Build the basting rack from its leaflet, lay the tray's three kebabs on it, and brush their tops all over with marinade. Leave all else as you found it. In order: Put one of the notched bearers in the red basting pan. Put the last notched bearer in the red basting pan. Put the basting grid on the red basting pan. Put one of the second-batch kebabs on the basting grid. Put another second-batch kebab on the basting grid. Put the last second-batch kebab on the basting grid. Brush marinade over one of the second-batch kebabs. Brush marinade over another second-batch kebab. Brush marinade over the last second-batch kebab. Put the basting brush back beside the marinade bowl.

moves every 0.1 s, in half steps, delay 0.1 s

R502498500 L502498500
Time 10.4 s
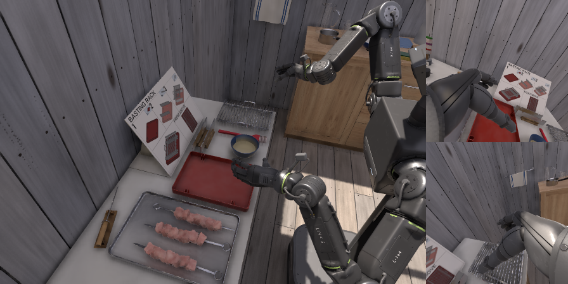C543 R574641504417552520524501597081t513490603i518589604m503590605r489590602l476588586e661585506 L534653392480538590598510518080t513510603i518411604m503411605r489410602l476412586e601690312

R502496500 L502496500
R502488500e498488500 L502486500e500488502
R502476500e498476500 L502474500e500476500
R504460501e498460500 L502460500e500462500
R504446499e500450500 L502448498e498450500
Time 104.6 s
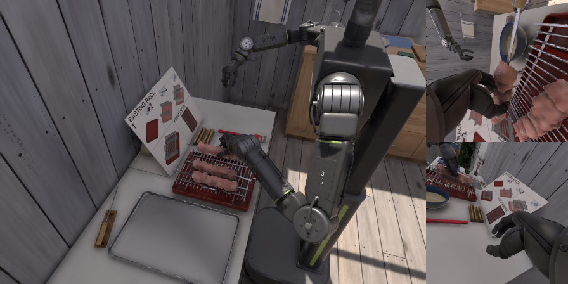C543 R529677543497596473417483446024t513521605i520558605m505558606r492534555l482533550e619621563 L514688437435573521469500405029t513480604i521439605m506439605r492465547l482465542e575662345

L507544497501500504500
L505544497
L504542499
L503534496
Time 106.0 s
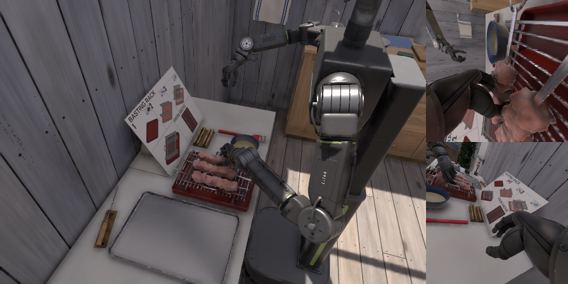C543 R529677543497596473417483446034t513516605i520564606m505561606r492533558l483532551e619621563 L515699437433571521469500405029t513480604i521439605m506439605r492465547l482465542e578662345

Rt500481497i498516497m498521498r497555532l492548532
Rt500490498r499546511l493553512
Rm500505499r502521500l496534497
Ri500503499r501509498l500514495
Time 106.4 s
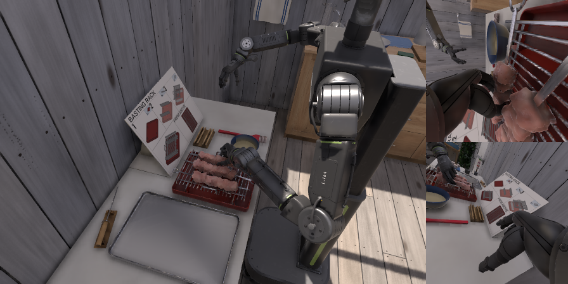C543 R529677543497596473417483446081t512490603i518586605m503589605r489585603l476580590e619621563 L515699437433571521469500405029t513480604i521439605m506439605r492465547l482465542e578662345

hold
Rl501502499
Rt500507501i500497501m500497500r500497500l501498501 L502500498t502484496i498509498m500508497r500499500
Rt500513501i500490501m500491500r500490500l500493503 Lt500495499i499503499m500503499r500499500
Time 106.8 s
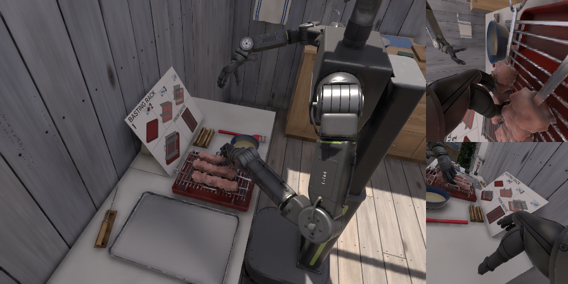C543 R529677543497596473417483446081t513491604i518588605m504589605r489589602l477587586e619621563 L515699437433571521469500405029t513480604i520439605m506439605r492464547l482465542e578662345

Rt500515501i500488501m500488500r500487500l500491504 Lt500501500i500499500m500499500r500501500
Rt500512500i500489499m500488500r500487500 Lt500501500i501499500m500498500r500501500
Rt500512500i500490499m500488500r500487500l500493502 Lt500501500i501498500m500498500
Rt500513500i500489500m500488500r500488500l500489502 Lt500501500i500498500m500497500
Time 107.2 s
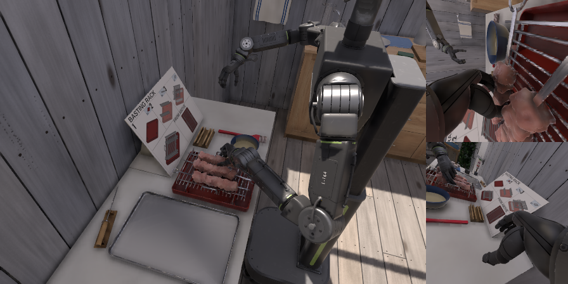C543 R529677543497596473417483446052t513508605i518572605m504574605r489572602l476577591e619621563 L515699437433571521469500405034t513483605i521437605m506437605r492465547l482465542e578662345

Rt500507500i500488500m500488500r500489500l500486501 Lt500502500i500497500m500497500
Rt500504500i500495500m500495500r500495500l500494500 Li500499500m500499500
Rt500503500i500496500m500495500r500496500l501495500
Ri500499500m500499500
Rt501510498i500494499m500497499
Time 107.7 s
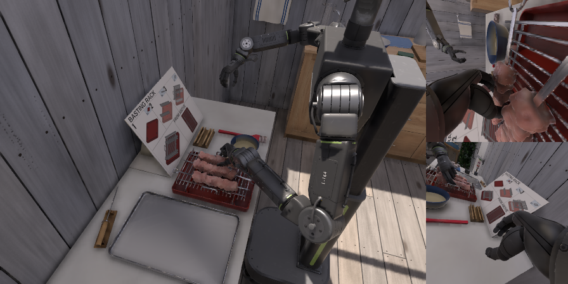C543 R529677543497596473417483446032t513518605i518562605m504562605r489561602l477564592e619621563 L515699437433571521469500405037t513485605i521435605m506435605r492465547l482465542e578662345

Rt500502500i500499500m500499500l500499500
R503500496t500498500m500499500 L500498498
R504502486502496500500 L500488498
R506508473504490501500 L501476496
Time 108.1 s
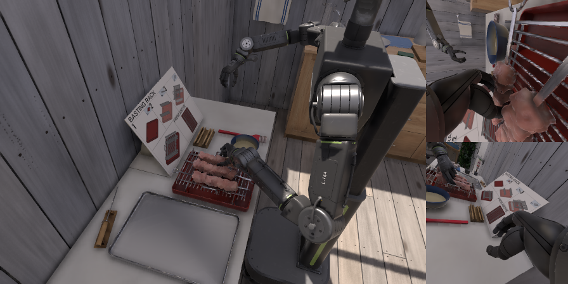C543 R529677542497596474418483446029t513519604i518561605m504561605r489561602l477563592e619621563 L515699437433571521469500405037t513485605i521435605m506435605r492465547l482465542e578662345

R507518449506480501500 L495456491t500501500r500500501l501501502e493494493
R511526427510470501500 L488440482i499500500r500501505l501501504e482486483
R515534409512464502500 L467434461r500501504l500501503e466468467
R517536399514460502500 L448436440l500501505e453448449
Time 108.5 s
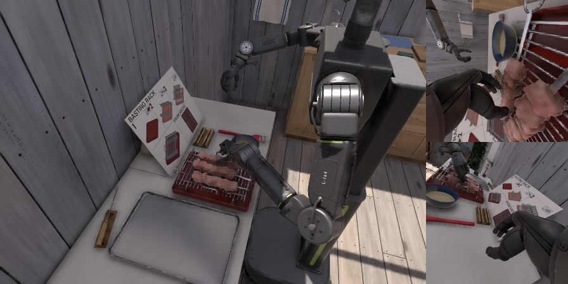C543 R530681533500598478426485434030t513518604i518561605m504561605r489561602l477563592e617624563 L513691434433571521469500405038t513486605i520435605m506435605r492466551l482466546e575660342

R517538395514458502500 L427446419r499499503e445426435
R517540393514456502500 L415456403r499500503e442410429
R518540391514456500500 L406462395r500500503e445404431
R517540393516456502500 L404464393500500500500l500500501e452406440
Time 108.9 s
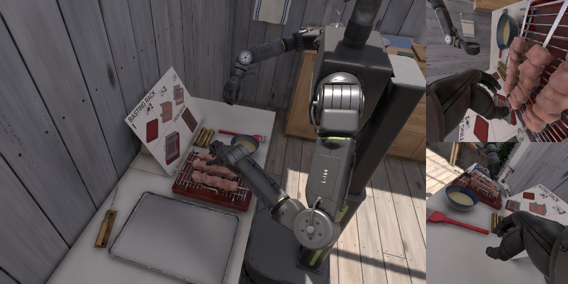C543 R533688516504599486444491418030t513518604i518561605m504561605r489561602l477563592e612629560 L501684420433571522469500405038t513486605i520435605m506435605r491466554l482467549e566647332

R517540395516458502500 L406464395e460416456
R519542400514458502500 L411464400r500500501e470434469
R517546412512464502500 L427470419
R514548429510472501500 L448478440
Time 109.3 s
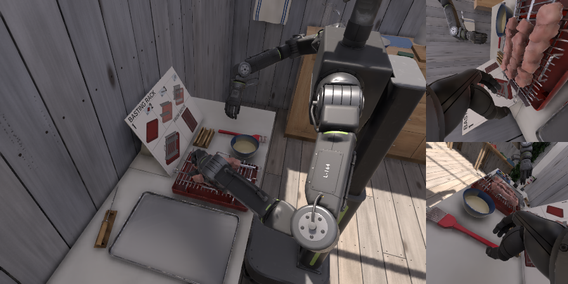C543 R535695501505600495464498407030t513518604i518561605m504561605r489561602l477563592e604636556 L486678405434572522469500405038t513486605i520435605m506435605r492466555l482467550e561636325

R511542455506482501500 L469486465
R508532475
R505520491
R503510496500498500500
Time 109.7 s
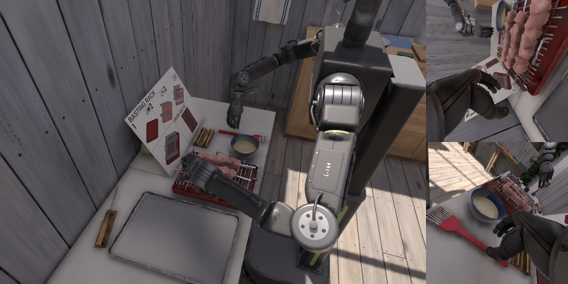C543 R536701495505600498471500404030t513518604i518561605m504561605r489561602l477563592e601640553 L482677400434572522469500405038t513486605i520435605m506435605r492466555l482467550e560635325

hold
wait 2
R502498500
hold
hold
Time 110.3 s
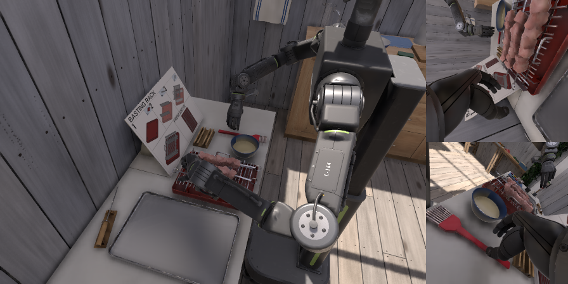C543 R536701495505600498472500404030t513518604i518561605m504561605r489561602l477563592e601640553 L482677400433571521469500405038t513486605i520435605m506435605r492466555l482467550e560635325

hold
hold
L504498503
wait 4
R502504500
R502512500
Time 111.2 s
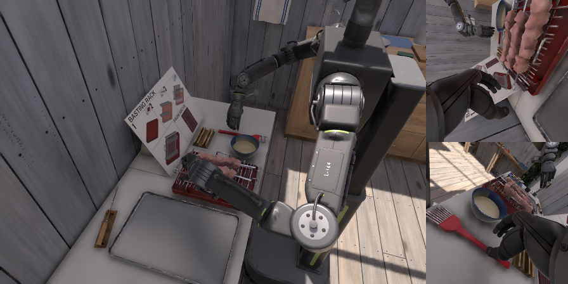C543 R536701495505600498472500404030t513518604i518561605m504561605r489561602l477563592e601640553 L482677401433571521469500405038t513486605i520435605m506435605r492466555l482467550e560635325

R502524500
R504534501
R504540501
R502542500
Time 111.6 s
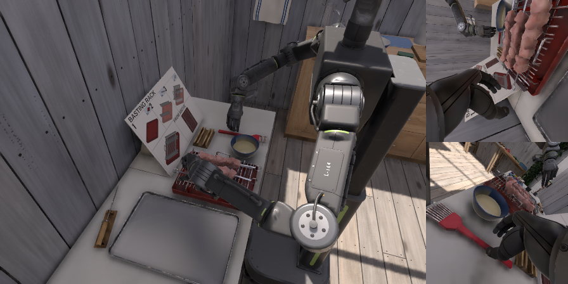C543 R536705495506600498472500404030t513518604i518561605m504561605r489561602l477563592e601641552 L482677401433571521469500405038t513486605i520435605m506435605r492466555l482467550e560635325

R502540500
R502536500
R502528500
R502520500
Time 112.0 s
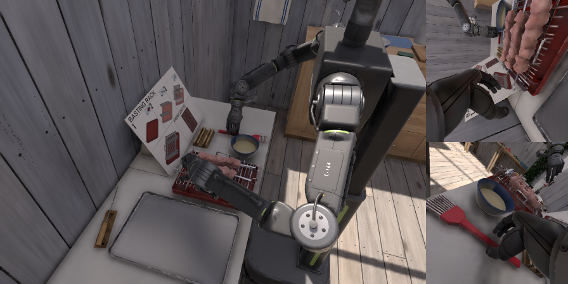C543 R536712495506600498472500404030t513518604i518561605m504561605r489561602l477563592e600645550 L482677401433571521469500405038t513486605i520435605m506435605r492466555l482467550e560635325

hold
hold
hold
hold
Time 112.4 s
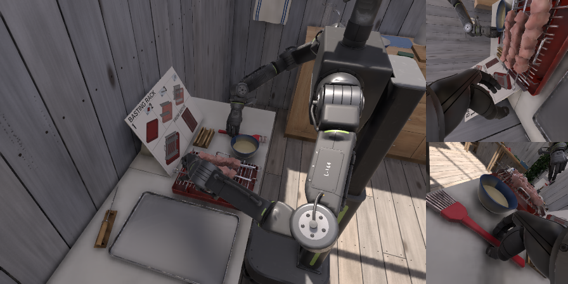C543 R536714495505600498472500404030t513518604i518561605m504561605r489561602l477563592e600645549 L482677401433571521469500405038t513486605i520435605m506435605r492466555l482467550e560635325

Rt500502500i500498500m500498500r500498500l500498500
Rt500504500i500495500m500496500r500495500l500495500
Rt500504500m500496500
Rt500504500i500495500m500496500r500495500l500495500
Rt500504500i500495500m500496500r500495500l500495500
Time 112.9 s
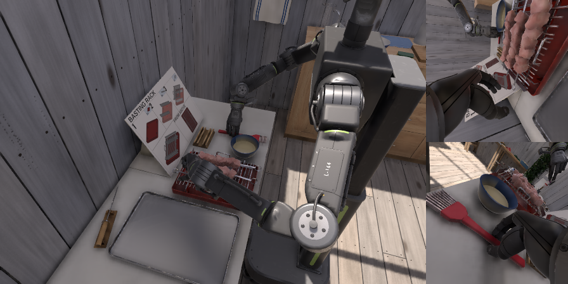C543 R536714495505600498472500404021t513522604i518556605m504557605r489556602l477557592e600645549 L482677401433571521469500405038t513486605i520435605m506435605r492466555l482467550e560635325

Ri500495500m500496500r500495500l500495500
Rt500503500i500495500m500496500r500495500l500495500
Rt500499500i500499500m500496500r500495500l500495500
Ri500501500m500496500r500501500l500495500
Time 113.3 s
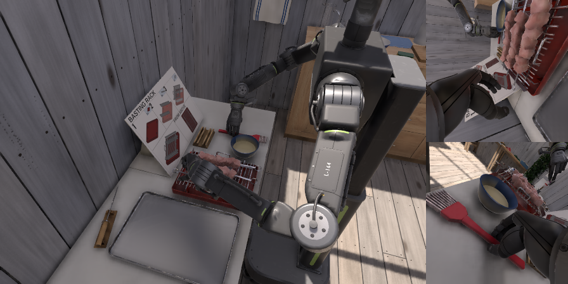C543 R536714495505600498472500404016t513523605i518552606m504552605r489550602l477551592e600645549 L482677400433571521469500405038t513486605i520435605m506435605r492466555l482467550e560635325

Rm500495500r500501500l500494500
Rt500502500i500498500m499500500r500499500l500497500
Rt500509498i500495499m500499499r500499500l501500500
Rt501515496i500492497m500498498r500498499
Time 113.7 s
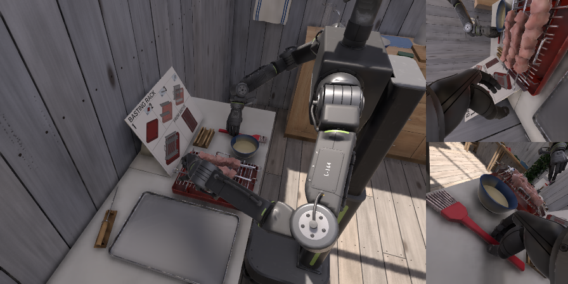C543 R536714495505600498472500404015t513523605i518551606m503551605r489550602l477546592e600645549 L482677401433571521469500405038t513486605i520435605m506435605r492466555l482467550e560635325

Rt501518495i499491497m500496498r500497499l500501500
Rt501516495
R502492500t501516495i499491497m500495498l500499500
R502484500
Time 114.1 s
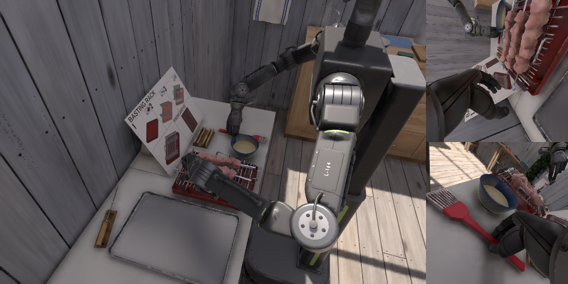C543 R536714495505600498472500404013t513525604i517551605m503551605r489550602l477547592e600645549 L482677401433571521469500405038t513486605i520435605m506435605r492466555l482467550e560635325

R502470500
R502458500
R502446500
R502440500
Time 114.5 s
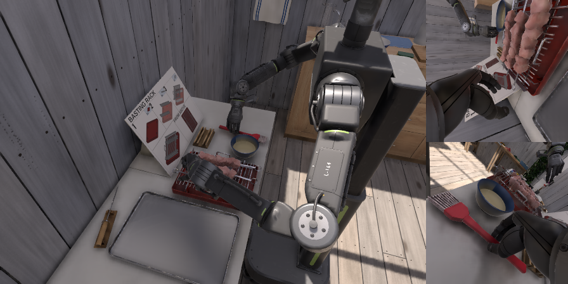C543 R536708495505600499472500404013t513525604i517551605m503550605r489549602l477546592e601643551 L482677401433571521469500405038t513486605i520435605m506435605r492466555l482467550e560635325

R502440500
R502442500
R502452500
R502466500
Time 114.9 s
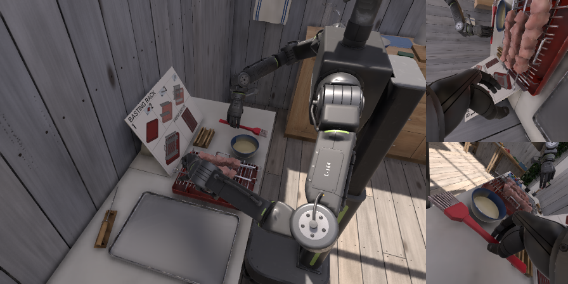C543 R536699495505600499472500404013t513525604i517551605m503550605r489549602l477546592e601639554 L482677401433571521469500405038t513486605i520435605m506435605r492466555l482467550e560635325

R502480500
hold
R502494500t499516495
hold
